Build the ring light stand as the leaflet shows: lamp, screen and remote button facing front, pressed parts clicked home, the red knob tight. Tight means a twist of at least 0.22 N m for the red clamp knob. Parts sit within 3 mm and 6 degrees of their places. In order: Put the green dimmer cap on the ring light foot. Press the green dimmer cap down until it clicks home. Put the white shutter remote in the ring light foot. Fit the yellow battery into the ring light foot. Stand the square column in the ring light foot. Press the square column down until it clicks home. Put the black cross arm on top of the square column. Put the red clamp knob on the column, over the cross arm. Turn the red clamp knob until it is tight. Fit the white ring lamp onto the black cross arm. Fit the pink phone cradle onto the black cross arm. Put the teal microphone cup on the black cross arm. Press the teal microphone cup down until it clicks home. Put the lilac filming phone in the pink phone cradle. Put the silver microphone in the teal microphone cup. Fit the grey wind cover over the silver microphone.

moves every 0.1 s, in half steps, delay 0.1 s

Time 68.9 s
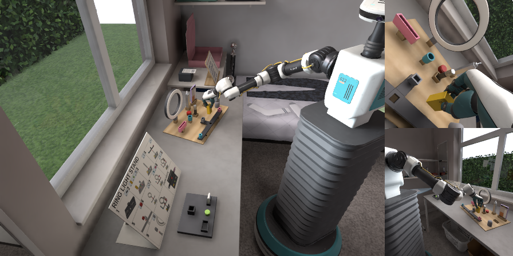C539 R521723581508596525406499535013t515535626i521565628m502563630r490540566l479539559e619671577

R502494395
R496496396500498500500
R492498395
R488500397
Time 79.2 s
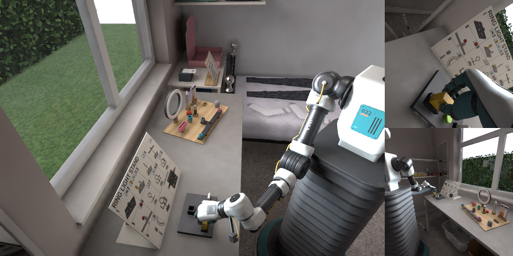C539 R506732387492595530401489507018t517531626i526565628m506564629r490543556l478542550e598686420

R504480498t498490498i499513497m500513496r500499504
R500466503t498494499i498507498m501506498r500498507l501498506
R496450512498500499500t499500500i498499500m501499500l500499503
R488442526497498498500t499501500i499496500r500500504
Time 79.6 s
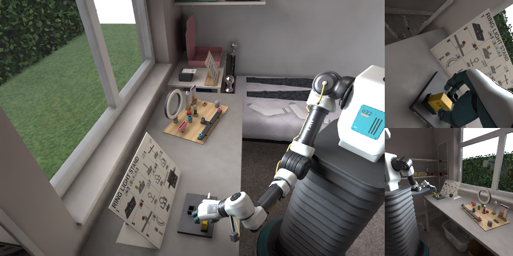C539 R506729387492595530401489507040t516521624i525576625m506575625r490541560l478540554e598687420

R473454555494498498500i500496500m500498500r500500502l500500502
R461476581494498498500r500500502
R456488592492496497500t500501500r500500502
R457492587492496497500r500500502l500500502
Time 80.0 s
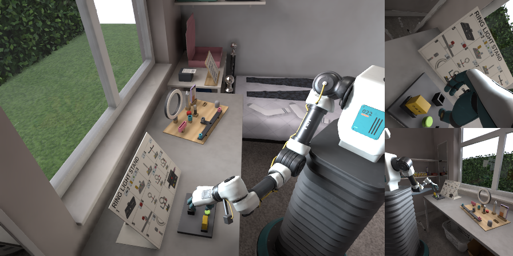C539 R500720398493596526401491506035t515522624i524572625m506572625r490541564l478540557e594689427

R463490575494498498500
R471486561496498499500l501500501
R478486544497498500500
R485488534497498500500
